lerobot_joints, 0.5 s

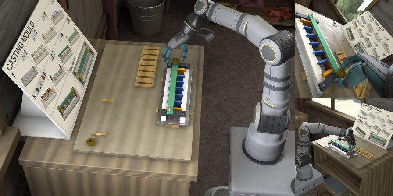R joints 93 1 46 100 36 69 -79, 388 -207 80, 0 0 -100, 93 37 -1, 36, tips 13 15 104, 20 63 105, 5 63 105. Torso joints 359. Base. Camera 348 1082 1112, 8 -72 -69, -99 -10 -1
{"j1.pos": 92.7, "j2.pos": 1.1, "j3.pos": 45.7, "j4.pos": 99.8, "j5.pos": 35.8, "j6.pos": 68.8, "j7.pos": -79.0, "grip.pos": 44, "thumb_x.pos": 12.6, "thumb_y.pos": 14.9, "thumb_z.pos": 104.4, "index_x.pos": 19.8, "index_y.pos": 63.5, "index_z.pos": 105.1, "middle_x.pos": 5.4, "middle_y.pos": 63.0, "middle_z.pos": 104.7, "t1.pos": 359.0, "forward.pos": 0.0, "left.pos": 0.0, "turn_left.pos": 0.0}

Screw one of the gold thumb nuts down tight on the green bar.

{"j1.pos": 81.1, "j2.pos": 29.1, "j3.pos": 52.7, "j4.pos": 73.9, "j5.pos": 12.9, "j6.pos": 96.0, "j7.pos": -101.8, "grip.pos": 45, "thumb_x.pos": 12.4, "thumb_y.pos": 14.6, "thumb_z.pos": 104.4, "index_x.pos": 19.7, "index_y.pos": 63.2, "index_z.pos": 105.1, "middle_x.pos": 5.4, "middle_y.pos": 63.1, "middle_z.pos": 104.7, "t1.pos": 359.5, "forward.pos": 0.0, "left.pos": 0.1, "turn_left.pos": 0.0}
